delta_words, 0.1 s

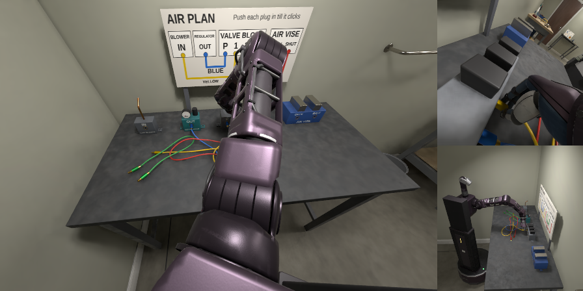R 99 480 582, -11 98 14, 99 10 3, 7, tips 12 25 105, 22 46 107, 6 44 106, -8 36 47, -18 35 43. Base. Head -71 48. Camera 531, 0 74 67, 100 0 0

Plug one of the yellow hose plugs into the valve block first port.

R left 1 down 2 near 2 tipaway 0 close 7t504527489i495485493m497487492r500499501l500500500 B500500500
